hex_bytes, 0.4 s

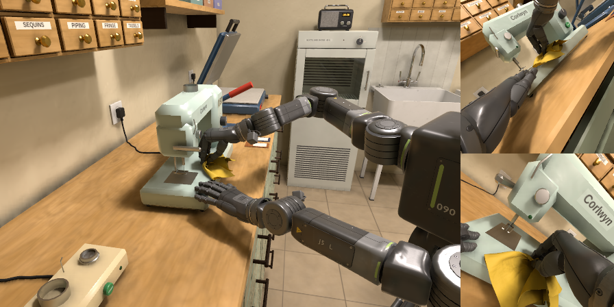R -82 380 837, -45 89 7, -88 -46 14, 0, tips 14 40 124, 22 50 125, 4 49 126, -12 47 122, -28 49 109. L -17 465 657, -38 84 38, 60 54 -59, 29, tips 55 -104 74, 27 -144 97, 5 -153 102, -18 -145 97, -39 -121 87. Camera 1358, 0 39 92, 100 1 0

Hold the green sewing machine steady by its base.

77E7AE7CF8007FF802FFF8008008008008008008008008008008008008008008008137F3805800801802D90800800800800800800800800800800800800800800800
